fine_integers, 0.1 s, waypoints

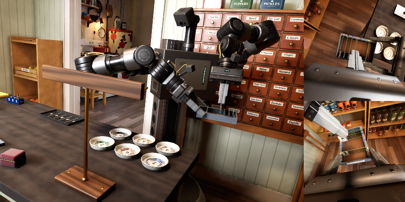R 551 -162 169, 47 67 -58, 82 -58 0, 86. L 571 -102 207, 37 -25 -90, -57 -82 -1, 0. Camera 1209 -581 378, -92 31 -25, 30 95 10
55142,-16205,16850,-21898,-11367,-11382,8578,57108,-10245,20696,28014,-8873,6560,7

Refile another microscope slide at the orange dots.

55109,-16197,16850,-21843,-11365,-11428,7614,57087,-10175,20376,28014,-8868,6566,312
